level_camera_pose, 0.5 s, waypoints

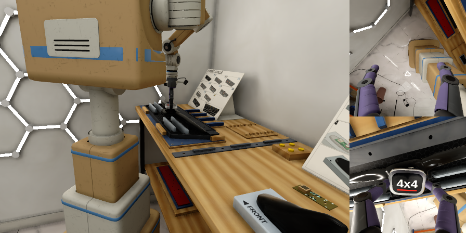R -13 239 1069, -1 100 0, 6 0 -100, 74, tips 0 -47 146, 0 44 146. L -404 158 1042, 0 100 0, 94 0 -34, 126, tips 0 75 146, 0 -74 147. Base. Camera 328, 1 27 96, 100 -3 0
R497560517499600500506500400074t500500500i500500500 L399539510500600500594500466126t500500500i500500500 B500500500

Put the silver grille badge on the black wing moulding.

R497561518500600500534501406059t500552482i500433464
